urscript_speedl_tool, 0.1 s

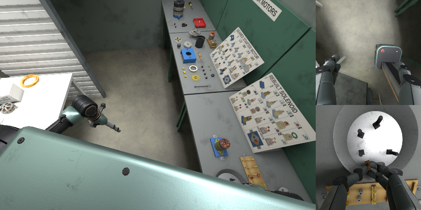R 458 818 -53, -6 100 7, -13 -8 99, 0, tips 0 -9 145, 12 9 147, -12 5 146. L -288 680 256, 0 100 0, 97 0 -25, 126, tips 0 75 145, 12 -74 147, -12 -74 147. Base. Camera 1660, 0 86 50, 100 0 0

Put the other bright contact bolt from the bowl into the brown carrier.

speedl(in_tool([-0.002, 0.003, -0.014, 0.00, 0.00, 0.00]), a=5) # right
rq_move(255) # right
set_thumb([0.000, 0.000, 0.000]) # right
set_index([0.000, 0.000, 0.000]) # right
set_middle([0.000, 0.000, 0.000]) # right
speedl(in_tool([0.000, 0.000, 0.000, 0.00, 0.00, 0.00]), a=5) # left
rq_move(0) # left
set_thumb([0.000, 0.000, 0.000]) # left
set_index([0.000, 0.000, 0.000]) # left
set_middle([0.000, 0.000, 0.000]) # left
set_base([0.000, 0.000, 0.00])
